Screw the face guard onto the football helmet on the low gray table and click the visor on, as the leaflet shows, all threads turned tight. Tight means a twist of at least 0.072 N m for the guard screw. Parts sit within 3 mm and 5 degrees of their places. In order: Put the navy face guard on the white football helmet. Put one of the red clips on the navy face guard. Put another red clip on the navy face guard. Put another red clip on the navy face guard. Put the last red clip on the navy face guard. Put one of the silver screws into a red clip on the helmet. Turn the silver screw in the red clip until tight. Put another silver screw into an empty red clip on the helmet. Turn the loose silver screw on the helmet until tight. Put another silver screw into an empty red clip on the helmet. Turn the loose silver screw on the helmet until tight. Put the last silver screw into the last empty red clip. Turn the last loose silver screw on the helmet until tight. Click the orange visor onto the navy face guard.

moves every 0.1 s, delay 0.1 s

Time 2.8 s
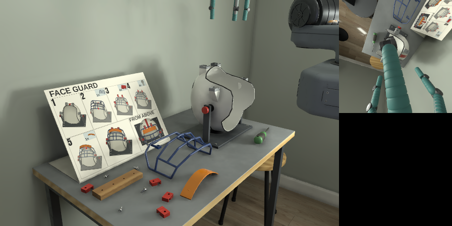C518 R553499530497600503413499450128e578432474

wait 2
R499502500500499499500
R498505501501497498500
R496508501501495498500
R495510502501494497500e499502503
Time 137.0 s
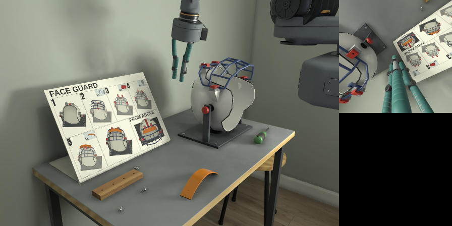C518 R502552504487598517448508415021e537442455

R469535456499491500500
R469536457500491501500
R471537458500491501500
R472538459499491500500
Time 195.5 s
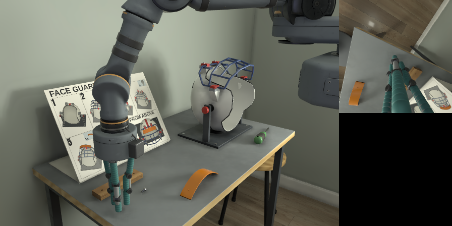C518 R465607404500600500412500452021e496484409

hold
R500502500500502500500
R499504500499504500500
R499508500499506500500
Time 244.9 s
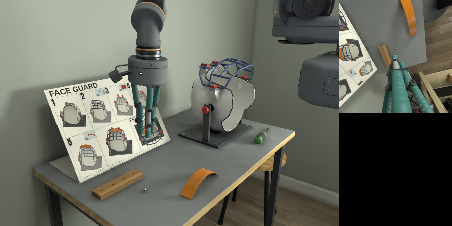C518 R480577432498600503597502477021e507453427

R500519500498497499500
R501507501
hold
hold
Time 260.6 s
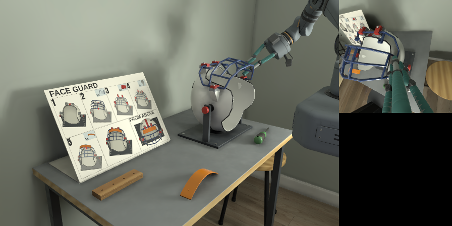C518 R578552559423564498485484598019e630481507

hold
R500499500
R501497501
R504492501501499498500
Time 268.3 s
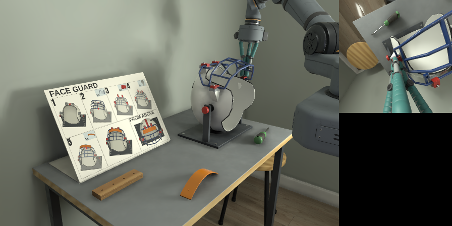C518 R578554558491599491436488424008e594475508

R500499501495555495500
R500499501495554495500e498501500
R500499501496552495500
R500499501496546495500
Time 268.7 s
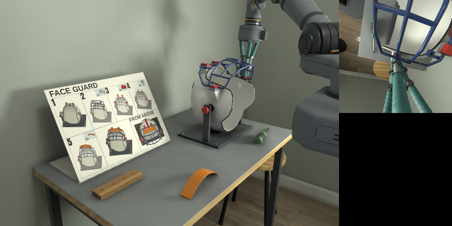C518 R578554558491599491402490485008e592475507

R500499501497529497500
hold
hold
hold
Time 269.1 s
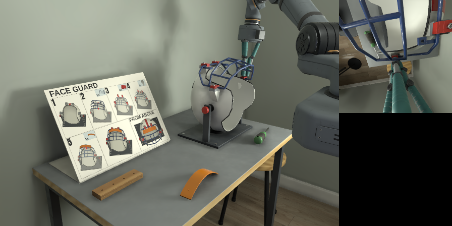C518 R578554558492599491401493511008e591475508

R500499501502481502504
R500499501504462503500
R500499500505452504500
R500500499505447505500
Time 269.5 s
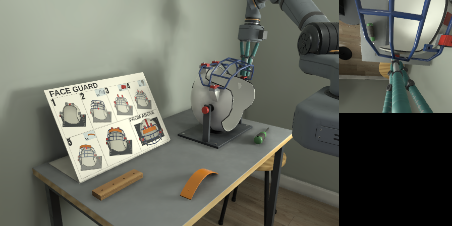C518 R578554559492599492411489456012e592475507

R500500500504446505500
R500500500505446505500
R500501500505445505500
R500500500505446504500
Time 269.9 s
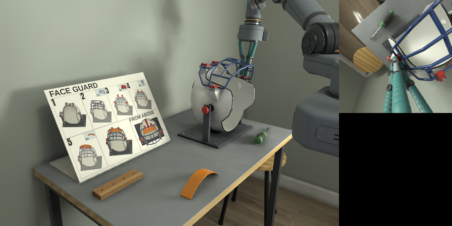C518 R578554559492599491463489408012e594475507

R500500500505446504500
R500500500504446505500
R500500499504445505500e507504502
R500500499505446505500
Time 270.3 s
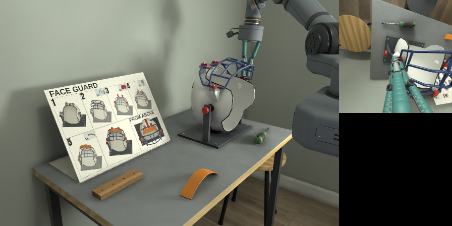C518 R578554559492599491552497415012e596476508

R500500499505446505500
R500500500504446505500
R499500500504446505500
R500500501505446505500
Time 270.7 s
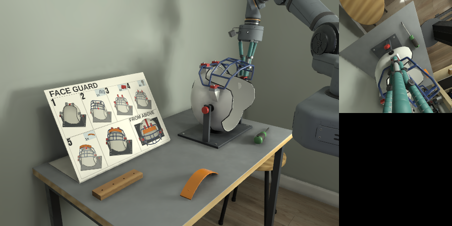C518 R578554559492599491595505470012e597477508

R501500500505445505500
R500500499505445505500
R500500500505445505500
R500500500505446504500
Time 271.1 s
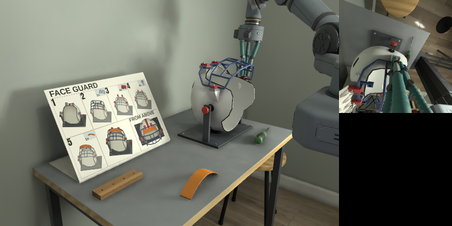C518 R578554559492599492586511550012e598477508

R500500500504446504500
R499500499504446504500e502507502
R500500500505445505500
R501500499505445505500
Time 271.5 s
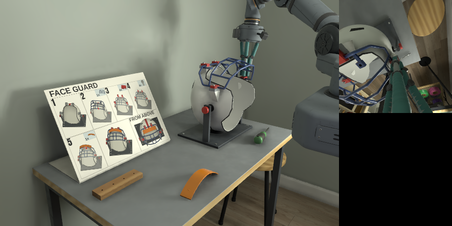C518 R578554559492599491511509599012e598478508

R500500500505446505500
R499500500505446504500
R500500500504448504500
R500500500503457504495
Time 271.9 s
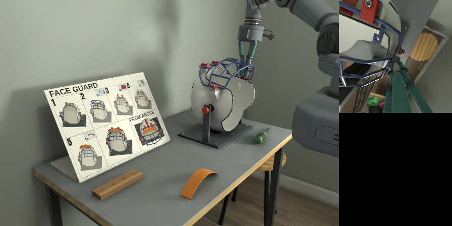C518 R578554558492599491444503583012e598478508

R500500500501490501500
R500500500498525498500
R500500500496545496500
R500500500495553495500e500501500
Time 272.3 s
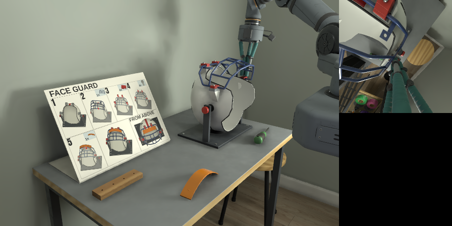C518 R578554558492599491461505592008e598478508

R500500500495555495497
R500499500495554495500
R500499500495555495500
R500499500496554495500
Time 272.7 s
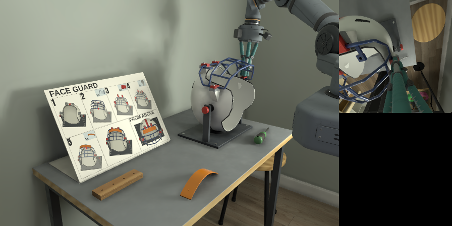C518 R578554558492599491542511590008e598478508

R500499500496555496500
R500499500495555496500e501502501
R500499501495554496500
R500499501495554495500
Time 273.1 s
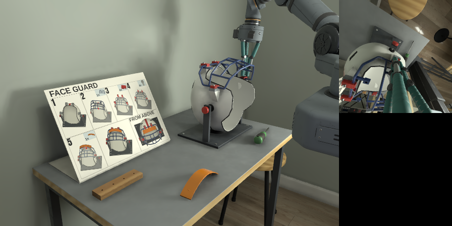C518 R578554558492599491595511530008e597477508

R500499500495555495500
R500499500496555495500
R500499500496554495500
R500499501495554496500
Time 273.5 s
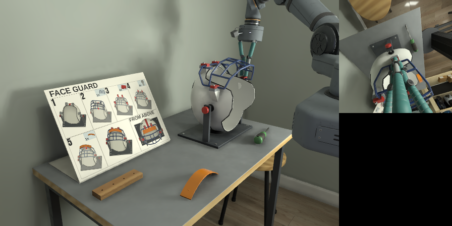C518 R578554558492599492587503450008e596476508

R500499501495555496500e500500501
R500499501496554495500
R500499501496554495500
R500499501495555495500
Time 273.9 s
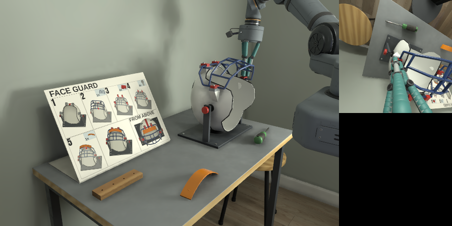C518 R578554558492599491522493403008e595475508

R500499501495554495500
R500499501495554495500
R500499501496555495500e499498499
R500499501496555495500
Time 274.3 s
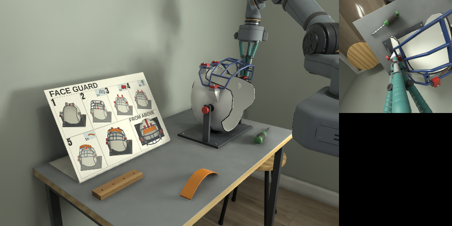C518 R578554558492599491443488419008e594475508

R500499501496554495500
R500499501495554495500
R500499501495552495500
R500499501496547496500
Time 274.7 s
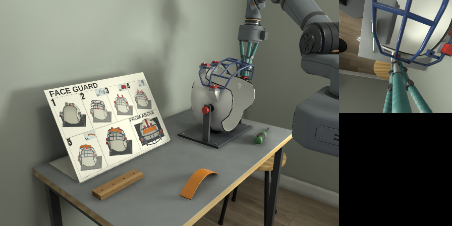C518 R578554558492599491401491487008e592475508

R500499501498528497500
hold
R500499501500501500500
hold
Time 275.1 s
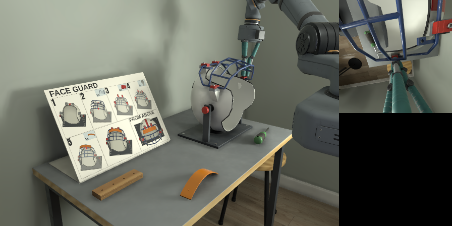C518 R578554558492599491401493512008e591475507

R500499501501497500504
R500499501502481502500
R500499500503464503500
R500500499504453504500
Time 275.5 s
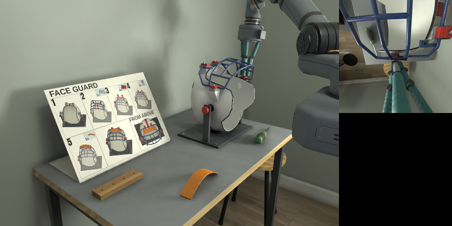C518 R578554559492599491402491485012e592475507

R500500500505447505500
R500500500504446505500
R500500500504446505500
R500501500505446505500
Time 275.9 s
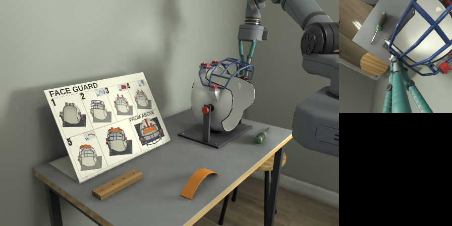C518 R578554559492599491444488418012e593475508

R500500500505445505500e507501500
R500499500505446505500
R501500500505446505500
R500501500505445505500
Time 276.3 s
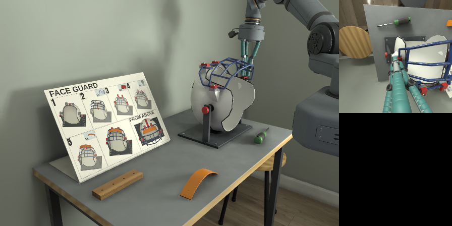C518 R578554559492599492523494403012e596475508

R499500500505446505500
R500500500505445505500
R501500500504446504500
R500500500504445504500
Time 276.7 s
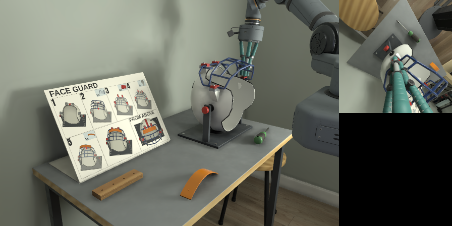C518 R578554559492599491587503451012e596476508

R499500500505445505500
R500500500505445505500
R501500499504446505500
R500500500504445505500e503505501
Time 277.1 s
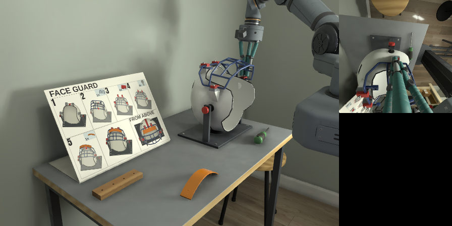C518 R578554559492599491595510531012e597477508

R500500500505445505500
R500500500505445505500
R499500499505446505500
R499500500505446504500
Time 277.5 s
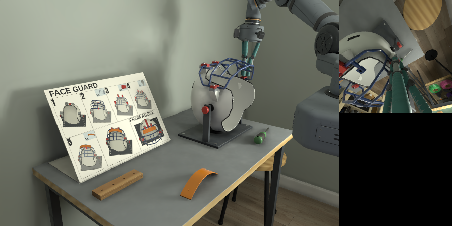C518 R578554559491599492541511591012e598477508

R500500500505445504500
R500500500504446504500
R500500500504446505500e502505501
R500500500504447505500
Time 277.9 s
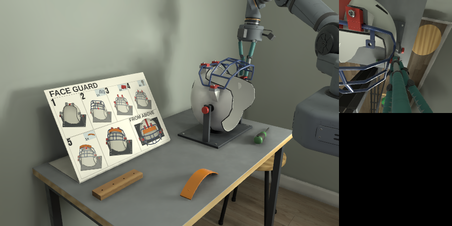C518 R578554559492599491452504587012e598478508

R501500500504456504495
R501500500501489501500
R500500500498525497500
R500500500496546496500
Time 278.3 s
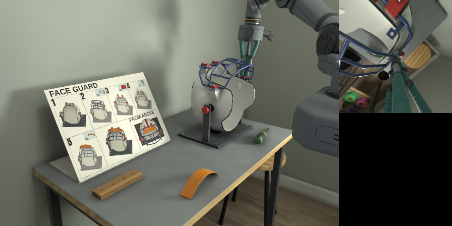C518 R578554559492599491444503583008e598478508

R500500500496553496500e502500501
R500500500495554495497
R500500500495554495500
R500500500495555495500
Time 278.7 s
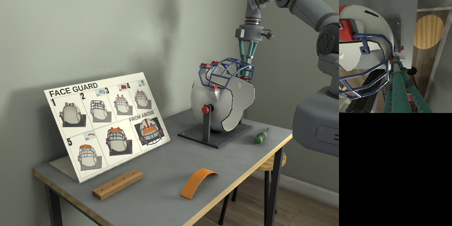C518 R578554559492599491521510597008e598478508

R500500500495555496500
R500500500495555496500
R500500500495554495500
R500500500495554495500e500501500
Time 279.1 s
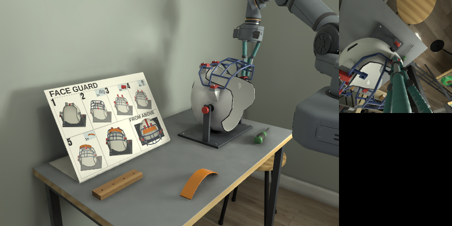C518 R578554558492599491591511540008e597477508

R500500500495555495500
R500500500495555495500
R500500501495555495500
R500500500496554495500
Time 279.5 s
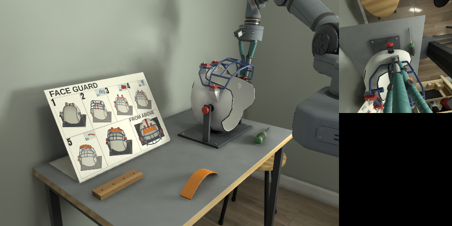C518 R578554558492599491595505468008e597477508

R500500500496554495500
R500500501495554496500
R500500501495554496500e501500500
R500500501496554495500
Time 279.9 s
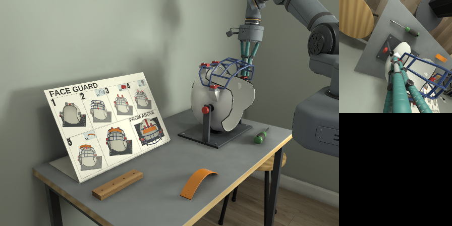C518 R578554558492599491532494406008e596476508

R500500501496555495500
R500500500495555495500
R500500501495555495500
R500500501495554495500
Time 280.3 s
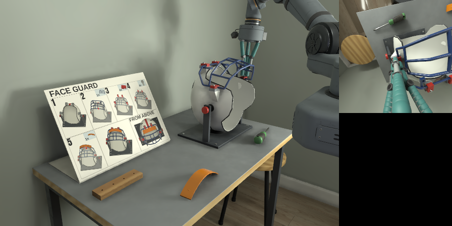C518 R578554558492599491452488413008e595475508

R500500501495554495500
R500500501495555495500
R500500501495554495500e499500499
R500500501496552495500
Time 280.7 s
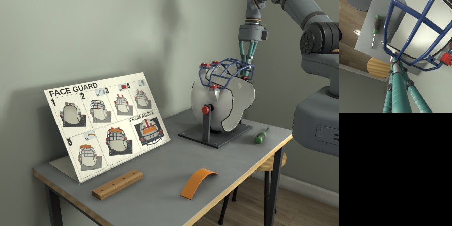C518 R578554558492599491406489467008e593475508

R500500501496546496500
R500500500497529497500
hold
R500500500500501500500
